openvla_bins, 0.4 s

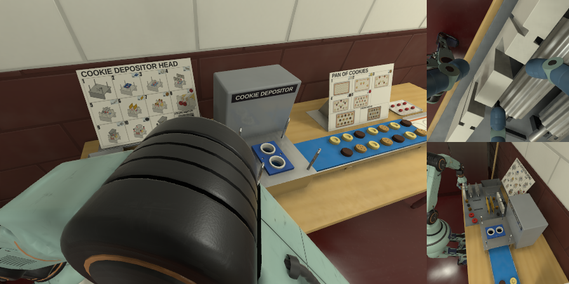R -310 341 457, 1 71 70, -30 -67 68, 64, tips 0 -40 146, 35 20 146, -35 20 146. Base. Camera 1437, 0 -71 -70

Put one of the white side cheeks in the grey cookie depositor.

128 128 128 128 128 128 74 128 138 128 120 124 128 135 123 128 128 128 128
